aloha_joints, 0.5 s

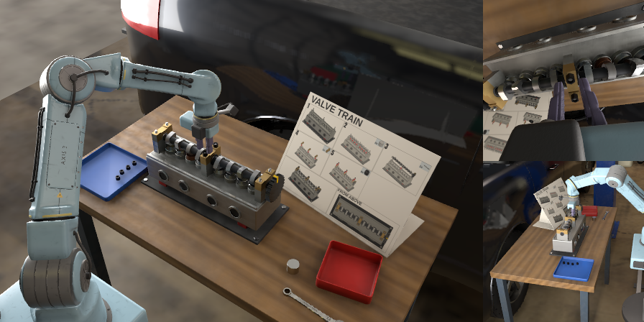R joints -39 41 -61 95 16 79 126, 576 7 205, 0 0 -100, 1 100 0, 22. Torso joints 492. Base. Camera -224 -666 1030, 63 44 -64, 57 -82 0
[-0.679, 0.721, -1.060, 1.665, 0.283, 1.377, 2.208, 0.31, 0.492, 0.000, 0.000, 0.000]

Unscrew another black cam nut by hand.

[-0.679, 0.735, -1.048, 1.686, 0.315, 1.341, 2.201, 0.31, 0.492, 0.000, 0.000, 0.000]
